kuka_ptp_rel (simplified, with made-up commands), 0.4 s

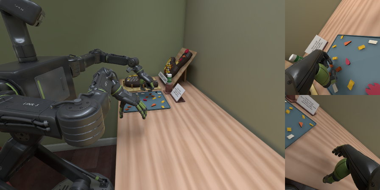R joints 88 10 -88 115 52 -94 91, 400 70 87, -1 0 -100, 98 20 -1, 88, tips 15 -5 124, 21 98 125, 4 98 126, -12 99 122, -28 99 105. L joints 84 92 -90 106 90 -48 -4, 431 442 48, -1 1 -100, -95 30 2, 9, tips 18 -30 106, 18 -64 108, 7 -43 74, -10 -40 66, -21 -39 60. Torso joints 342. Base. Camera 538 -524 461, -13 90 -41, 99 13 -4

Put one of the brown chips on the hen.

L: PTP_REL {A1 -4.14, A2 -1.33, A3 -2.80, A4 -1.10, A5 -3.15, A6 6.63, A7 2.41}
L: GRIP(9.5)
